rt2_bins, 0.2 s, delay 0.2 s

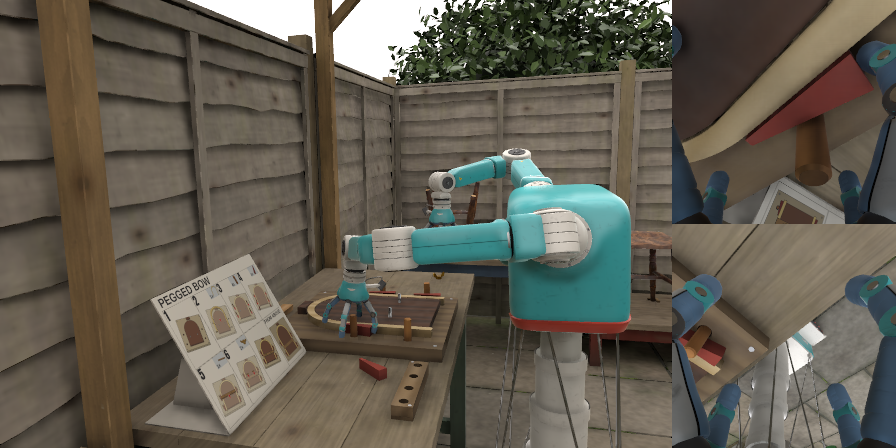R 348 -408 189, 1 0 -100, -100 -3 -1, 102, tips 0 -58 123, 57 0 123, 0 58 123, -58 0 123. L 534 79 60, 11 -1 -99, -99 3 -11, 124, tips 0 65 123, 80 0 118, 0 -73 121, -73 0 121. Base. Camera 124 1426 557, 31 -94 -15, -95 -31 -4

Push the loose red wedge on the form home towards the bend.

0 128 128 128 128 128 128 47 128 128 128 128 128 128 128 128 128 128 128 128 124 131 144 127 128 124 115 128 108 129 104 128 127 128 153 127 153 128 128 128 128 128
